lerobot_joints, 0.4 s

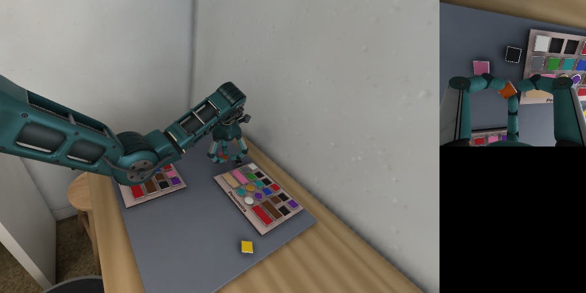R joints -8 40 77 26 -92 123, 623 99 46, 11 -15 -98, -37 -92 10, 28, tips 0 -24 136, 17 10 134, -21 12 136. Torso joints 594. Base. Camera 283 -324 476, 47 66 -58, 86 -50 12
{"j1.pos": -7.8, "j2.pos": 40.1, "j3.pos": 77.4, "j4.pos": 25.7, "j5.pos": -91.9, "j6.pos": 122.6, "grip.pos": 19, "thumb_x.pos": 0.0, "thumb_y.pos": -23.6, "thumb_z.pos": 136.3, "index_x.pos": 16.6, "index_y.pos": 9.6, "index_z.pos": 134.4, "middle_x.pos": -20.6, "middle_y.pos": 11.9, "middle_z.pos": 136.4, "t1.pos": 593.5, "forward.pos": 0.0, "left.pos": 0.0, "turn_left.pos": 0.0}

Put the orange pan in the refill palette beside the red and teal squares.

{"j1.pos": -1.1, "j2.pos": 47.0, "j3.pos": 63.4, "j4.pos": 20.3, "j5.pos": -80.9, "j6.pos": 129.8, "grip.pos": 9, "thumb_x.pos": 0.0, "thumb_y.pos": -20.6, "thumb_z.pos": 134.8, "index_x.pos": 16.5, "index_y.pos": 9.1, "index_z.pos": 134.3, "middle_x.pos": -17.7, "middle_y.pos": 9.9, "middle_z.pos": 134.8, "t1.pos": 593.6, "forward.pos": 0.0, "left.pos": 0.0, "turn_left.pos": 0.0}
